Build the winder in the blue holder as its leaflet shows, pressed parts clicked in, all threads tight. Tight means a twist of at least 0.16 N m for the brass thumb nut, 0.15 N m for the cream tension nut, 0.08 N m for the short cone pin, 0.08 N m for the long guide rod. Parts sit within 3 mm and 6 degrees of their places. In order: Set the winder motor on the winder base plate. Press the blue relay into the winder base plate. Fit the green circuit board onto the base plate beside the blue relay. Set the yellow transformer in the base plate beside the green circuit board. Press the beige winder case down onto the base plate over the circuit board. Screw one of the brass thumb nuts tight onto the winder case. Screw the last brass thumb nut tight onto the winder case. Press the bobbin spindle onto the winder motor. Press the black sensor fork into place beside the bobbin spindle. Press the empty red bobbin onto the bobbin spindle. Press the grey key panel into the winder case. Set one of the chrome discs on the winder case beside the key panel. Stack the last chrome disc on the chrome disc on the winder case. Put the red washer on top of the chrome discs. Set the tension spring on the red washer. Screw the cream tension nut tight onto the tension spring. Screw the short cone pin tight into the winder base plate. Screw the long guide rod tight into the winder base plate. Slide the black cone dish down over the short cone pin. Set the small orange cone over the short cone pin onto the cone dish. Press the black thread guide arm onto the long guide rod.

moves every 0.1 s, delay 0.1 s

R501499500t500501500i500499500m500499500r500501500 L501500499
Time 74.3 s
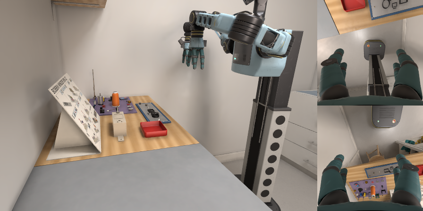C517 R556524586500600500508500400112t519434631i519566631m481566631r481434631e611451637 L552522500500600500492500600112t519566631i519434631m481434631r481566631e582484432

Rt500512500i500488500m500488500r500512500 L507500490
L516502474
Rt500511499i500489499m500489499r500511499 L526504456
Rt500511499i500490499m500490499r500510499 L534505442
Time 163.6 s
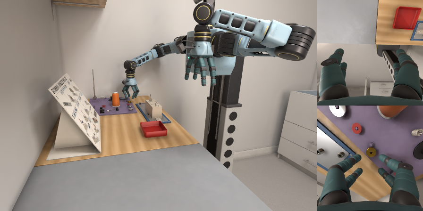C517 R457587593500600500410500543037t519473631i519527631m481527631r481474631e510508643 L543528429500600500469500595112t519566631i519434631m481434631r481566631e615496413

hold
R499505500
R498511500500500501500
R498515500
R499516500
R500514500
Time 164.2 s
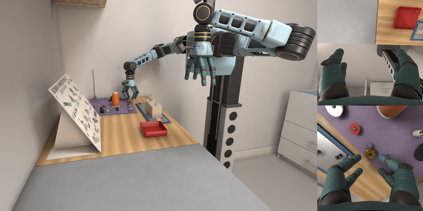C517 R457590592500600500410500543037t519473631i519527631m481527631r481474631e509509642 L543528429500600500469500595112t519566631i519434631m481434631r481566631e615496413

R501512501
R501508501
R501505501
R501503500
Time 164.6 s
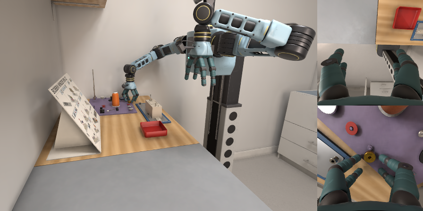C517 R456594593500600500410500543037t519473631i519527631m481527631r481474631e509511641 L543528429500600500469500595112t519566631i519434631m481434631r481566631e615496413

hold
hold
Rt500505500i500494500m500494500r500506500
Rt500503500i500497499m500497499r500504499
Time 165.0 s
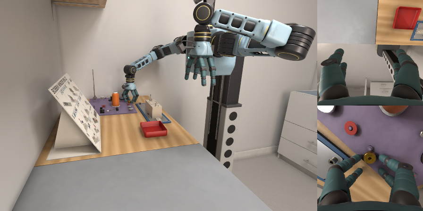C517 R456595593499600500410500543037t519473631i519527631m481527631r481474631e509511641 L543528429500600500469500595112t519566631i519434631m481434631r481566631e615496413

Rt500510498i500484496m500484496r500516496
Rt500504500i500496500m500495500r500505500
Rt500503501i500498501r500503501
Rt500497501i500504502m500499502r500500502
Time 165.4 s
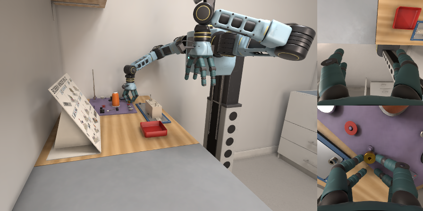C517 R457595593499600500410500543022t519480630i519519630m481517630r481484630e509511641 L543528429500600500469500595112t519566631i519434631m481434631r481566631e615496413

Rt500508497i500488496m500488496r500512496
Rt500519492i500472487m500473487r500527487
Rt500525488i500464480m500467480r500533479
Rt500523490i500466481m500477486r500523485
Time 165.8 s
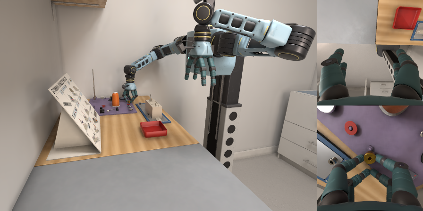C517 R456595593499600500410500543018t519483630i519517630m481506626r481495627e509511641 L543528429500600500469500595112t519566631i519434631m481434631r481566631e615496413

Rt500522491i500467482m500480488r500521487
Rt500520491i500469483r500519488
Rt500519492i500470484m500482490r500518489
Rt500518493i500471486m500484491r500517491
Rt500517493i500472486r500515491
Rt500516494i500473487m500486492r500515492
Ri500474488m500487493r500514492
R501493500t499515494i500475489m500488494r500513493
R501483500i500476489r500512493
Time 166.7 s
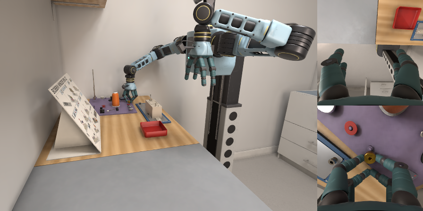C517 R457595593499600500410500543018t519483630i519517630m481506627r481495627e509511641 L543528429500600500469500595112t519566631i519434631m481434631r481566631e615496413

R507471495500495500500t500515495r500512494
R518464486500488499500t500514495i500477489m500489494r500511494
R534465473500478499500i500477490
R550475460501469499500i500478490m500490495
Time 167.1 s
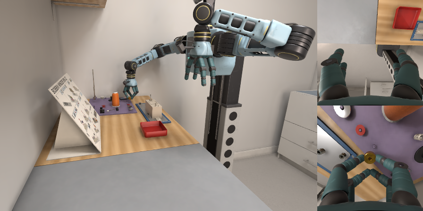C517 R459586590500600500407500537018t518483630i519517630m481506627r481495627e510508643 L543528429500600500469500595112t519566631i519434631m481434631r481566631e615496413

R560486452501463500500t500513495i500479491r500510495
R563497449500461500500m500491495r500509495e489508489
R558506453500464499500t500512496m500491496
R550514460500470499500i500480492r500509496
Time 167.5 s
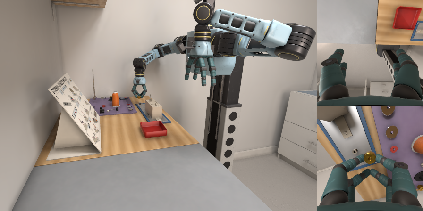C517 R477582574499600501400499498018t518483630i519517630m481506627r481495627e509509642 L543528429500600500469500595112t519566631i519434631m481434631r481566631e615495413

R538520471500478499500
R524523482499485499500
R513520491499491499500i500481492m500492496r500508496
R506514497t500511496m500493496r500507496
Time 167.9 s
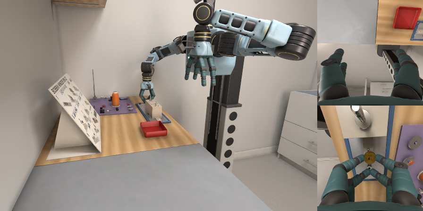C517 R488588564500600501404500473018t518483630i519517631m481506627r481495627e505514637 L543528429500600500469500595112t519566631i519434631m481434631r481566631e615495413

Ri499482493m500494497
Ri499483493r500506497
Ri499482493
Ri499482493r500507497
Ri499482493m500493497
Ri499482493
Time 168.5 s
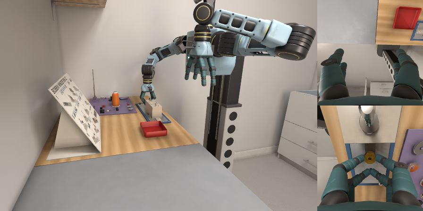C517 R489591564500600500404500471018t518482630i519517631m481506627r481494627e504516636 L543528429500600500469500595112t519566631i519434631m481434631r481566631e615495413

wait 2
R501500500
R500501500500500501500
R500502500t500510497i499483493m500494497r500506497
R500503500
R501503500
R501503501
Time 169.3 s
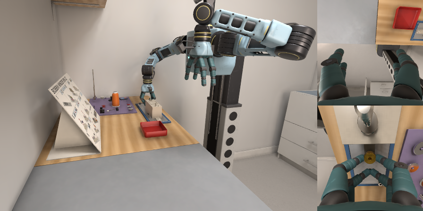C517 R489592564500600500404500471019t518482630i519517631m481506627r481494627e504516636 L543528429500600500469500595112t519566631i519434631m481434631r481566631e615495413

R501503501i499484494m500495498
R501503501i499484494r500505498
Rt500510497i499484494m500496498
Ri499485494r500504498
Rt500509497i498485494
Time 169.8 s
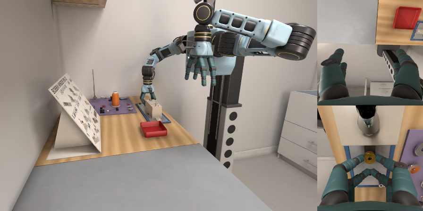C517 R489593563500600500404500471019t518482631i519517630m481507627r481494628e504517636 L543528429500600500469500595112t519566631i519434631m481434631r481566631e615495413

Ri498486494m500496498
Ri498486494
Ri498485495
R502501501500509500500t500505499i499492498m500498499r500502499
R505500502500527500500t500499500i500500501m500499500r500499500
R508500502500544500500i500501500m500501500
R510500501500554500500
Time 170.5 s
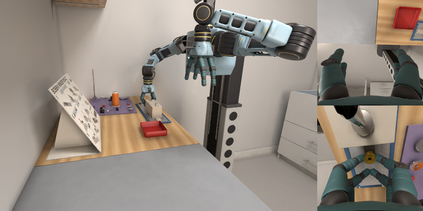C517 R490593564500600500401500486021t518481631i519518631m481507628r481493628e504517636 L543528429500600500469500595112t519566631i519434631m481434631r481566631e615495413

R507499500500535500500t500499500i500501499m500502500r500499500
R500499500500494500500t500497500i500502499m500504500r500497500
R494499500500455500500t500496500i500503499r500496500
R490500499500432500500t500498500r500497500
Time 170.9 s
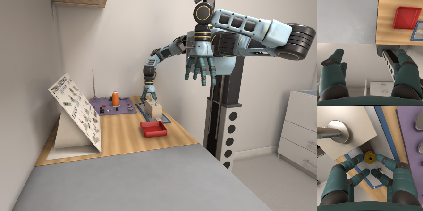C517 R491592564500600500401500513026t518478631i519521631m481510628r481491628e505518636 L543528429500600500469500595112t519566631i519434631m481434631r481566631e615495413

R489500497500424500500t500501500i500501500m500507501r500492501
R490500495500423500500t500501500m500508502r500491502
Rt500504500i500497501m500505503r500494503
R500499500500495500500t500504500e498498499
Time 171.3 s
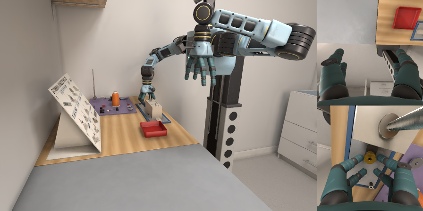C517 R488593563500600500424500435028t518478631i519522630m481517629r481483629e503517635 L543528429500600500469500595112t519566631i519434631m481434631r481566631e615495413

R506499504500540500500i500497500e502498504
R510499506499567500500t500502499i500496499m500497499r500504499
R512500505499576500500t500508497i500489496m500489496r500512496
R513500503500578500500t500512496i500482493m500482493r500518493
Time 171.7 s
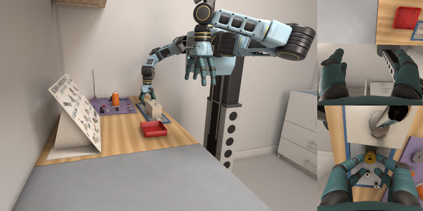C517 R489592563500600500410500457023t518480631i519520631m481517631r481482631e503516635 L543528429500600500469500595112t519566631i519434631m481434631r481566631e615495413

R509500501500552500500t500505499i500492498m500494498r500506498
R501500501500505500500t500498501i500502501m500508503r500491503
R494500500500460500500t500496501i500504501m500513504r500487504
R490500499500433500500t500495501i500504501m500511503r500488503
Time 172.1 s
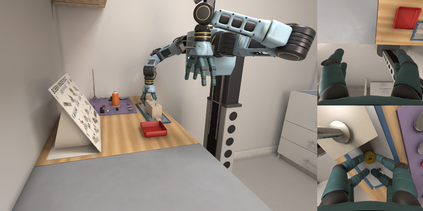C517 R491592564500600500401500513022t518481631i519519631m481511629r481488629e505517636 L543528429500600500469500595112t519566631i519434631m481434631r481566631e615495413

R489500497500424500500t500497500i500503500
R490499495500422500500t500499500m500503500r500497500
R495499496500449500500t500504499i500495499m500496499r500504499
R500499500500496501500t500512496i500482494m500483494r500518494
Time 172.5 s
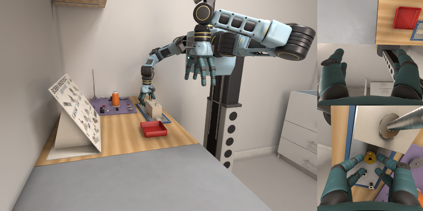C517 R488593563500600500424500435028t518478631i519522631m481519631r481480631e503517635 L543528429500600500469500595112t519566631i519434631m481434631r481566631e615495413

R506500504500540501500t500504499i500493499m500494499r500506499
R510500506500566500500t500512496i500482493m500485494r500516494
R512499505500575500500t501515494i500477490m500484492r500516492e505501505
R513500503500578500500t501513495i500481491m500488494r500512494
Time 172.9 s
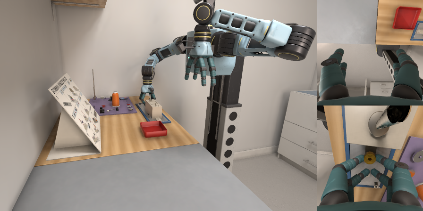C517 R489593563500600500406500467019t518482630i519518630m481506627r481493627e504517635 L543528429500600500469500595112t519566631i519434631m481434631r481566631e615495413

R509500502500552500500t500506498i500490496m500497498r500503498
R501499501500505500500t499499500i500501500m500503501r500497501
R494499501500460500500t499497500i500502500m500505501r500495501
R490499499500434500500t500496500i500503500m500505501r500495501
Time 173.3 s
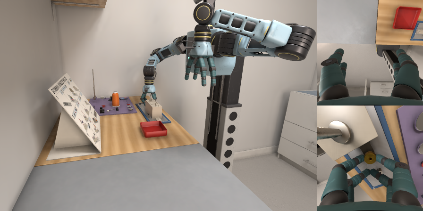C517 R491593564500600501401500512021t518481630i519519630m481507627r481492627e505517636 L543528429500600500469500595112t519566631i519434631m481434631r481566631e615496413

R490500497500424500500
R490500494500422500500
R494500496500448500500t500502501i500497500m500507503r500493503
R500499500500495500500i500497501
